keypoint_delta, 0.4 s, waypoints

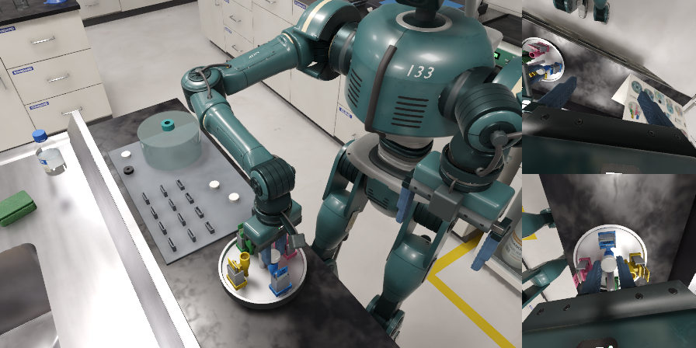R 6 678 501, 0 100 0, -75 0 -66, 27. L 248 472 375, 0 100 0, 68 0 -73, 110. Base. Camera 797, -2 67 74, 100 3 0

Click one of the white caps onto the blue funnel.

R500504500480500483520500517 L500500500 B500500500
